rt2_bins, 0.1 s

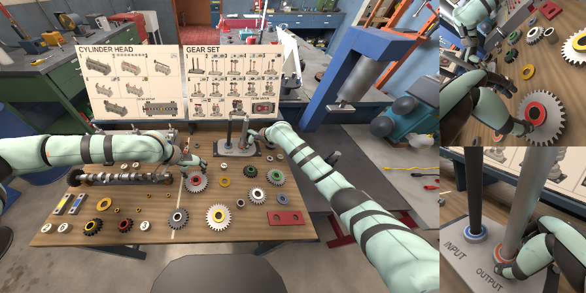R 611 -123 32, -9 50 -86, 98 17 0, 24, tips 13 14 104, 12 63 105, 5 38 53. L 432 84 72, 0 -1 -100, -34 94 0, 52, tips 12 -7 105, 20 -72 105, 6 -71 105. Base. Head -1 41. Camera 142 -2 549, 66 -2 -75, -2 -100 0

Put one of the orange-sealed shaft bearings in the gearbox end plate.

0 128 128 128 128 128 128 225 128 128 128 128 128 128 128 128 128 128 128 128 128 128 128 92 128 128 128 128 128 128 128 128 128 128 128 128 128 128
